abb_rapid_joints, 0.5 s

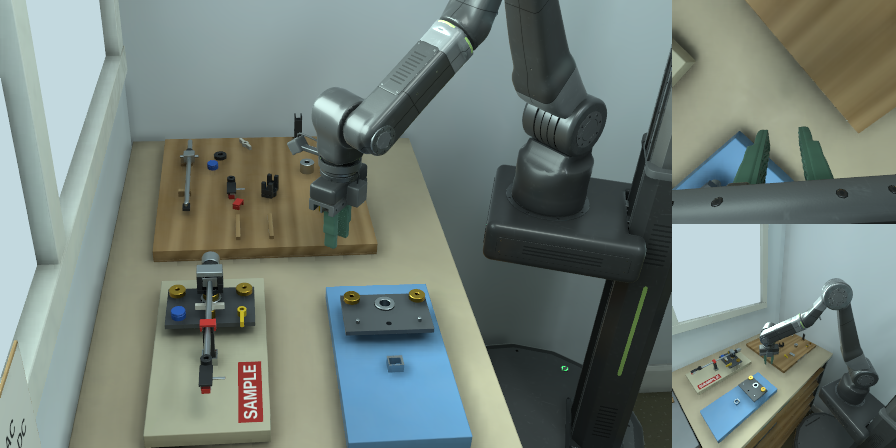R joints -53 39 86 0 55 70, 413 361 86, 0 0 -100, -29 -96 0, 28. Torso joints 462. Base. Camera 162 1512 888, 18 -81 -55, -97 -24 4
MoveAbsJ [-52.9,39.2,85.7,0.3,55.1,69.5], vmax, fine, tool0;
g_MoveTo 28.2;
Set_torso [462.1];
Set_base [0.0,0.0,0.0];

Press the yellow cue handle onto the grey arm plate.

MoveAbsJ [-37.9,38.4,93.1,-0.3,48.7,35.1], vmax, fine, tool0;
Set_base [-0.1,0.0,0.0];
